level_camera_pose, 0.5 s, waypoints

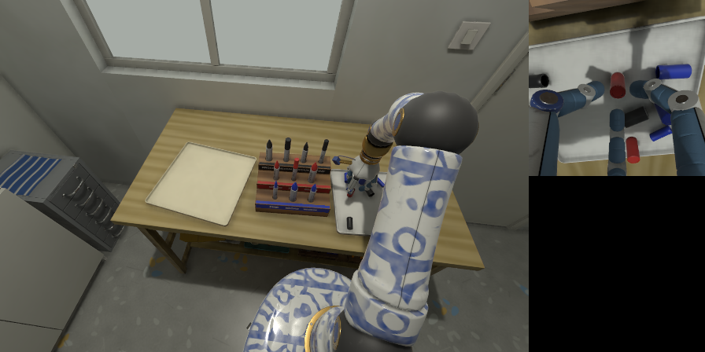R 316 689 488, 0 100 0, 69 0 73, 32, tips 0 -24 147, 21 12 147, -21 12 147. Base. Camera 751, 0 79 61, 100 0 0
R579672372500600500569500573032t500500500i500500500m500500500 B500500500

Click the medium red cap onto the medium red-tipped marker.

R579678372499600500569501573032i499500500
